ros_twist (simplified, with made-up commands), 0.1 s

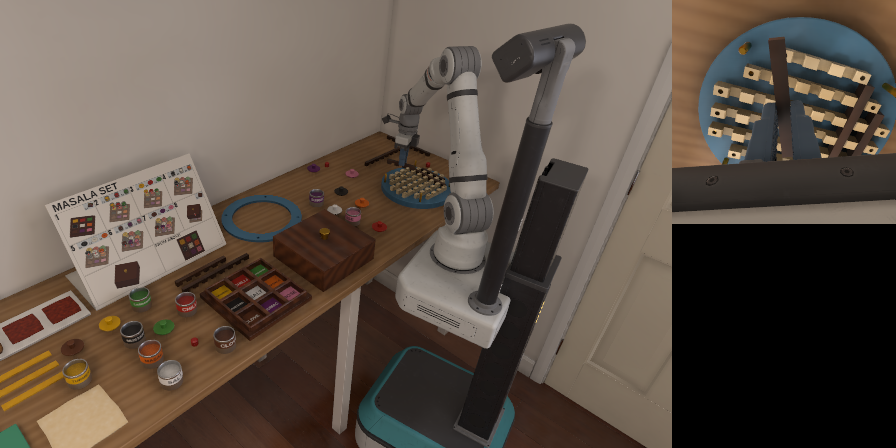R 422 -347 969, 1 -1 -100, 11 -99 1, 11. Base. Camera -232 1211 1859, 42 -70 -58, -84 -54 5

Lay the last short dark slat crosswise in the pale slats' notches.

twist: {linear: {x: -0.110, y: 0.163, z: -0.037}, angular: {x: 0.01, y: 0.00, z: -0.93}}
gripper: {position: 0.000}
cmd_vel: {linear: {x: 0.000, y: 0.000}, angular: {z: 0.00}}
